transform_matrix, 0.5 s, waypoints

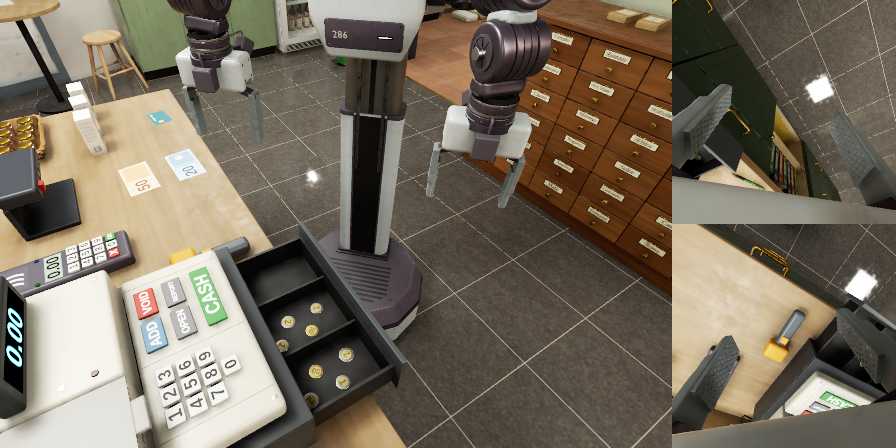R 482 -180 240, 0 0 -100, 0 100 0, 104. L 519 252 204, 0 0 -100, 0 100 0, 104. Camera 1047 164 606, -70 -18 -69, -24 97 0
right matrix: -1.000 0.000 0.001 0.482 0.000 1.000 0.001 -0.180 -0.001 0.001 -1.000 0.240; gripper: 0.104
left matrix: -1.000 0.000 0.000 0.519 0.000 1.000 -0.001 0.252 0.000 -0.001 -1.000 0.204; gripper: 0.104

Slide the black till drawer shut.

left matrix: -0.986 0.153 0.065 0.528 0.151 0.988 -0.038 0.224 -0.070 -0.027 -0.997 0.168; gripper: 0.056
